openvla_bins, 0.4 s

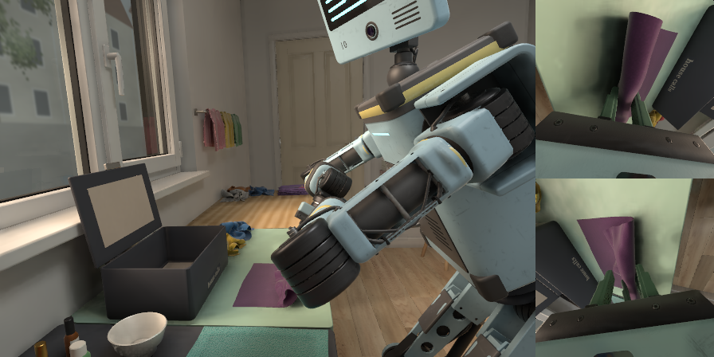R 89 196 880, -48 87 -7, 88 48 -4, 39. L 60 246 814, -56 75 36, -80 -60 2, 22. Base. Camera 389, -5 -99 -14

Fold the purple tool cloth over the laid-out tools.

126 140 127 129 124 151 89 128 128 128 128 128 128 43 128 128 128
